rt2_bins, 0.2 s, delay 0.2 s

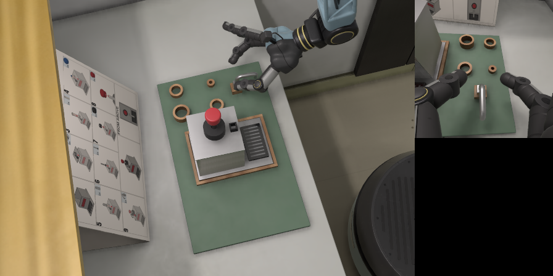R 719 -182 100, 82 16 -55, 22 -97 5, 53, tips 0 -39 176, 30 121 160, 0 37 178, -30 125 157. Camera 670 555 1307, 9 -41 -91, -100 -6 -7

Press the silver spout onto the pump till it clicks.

0 128 128 113 128 128 128 222 128 133 128 128 128 128 128 123 128 128 128 128
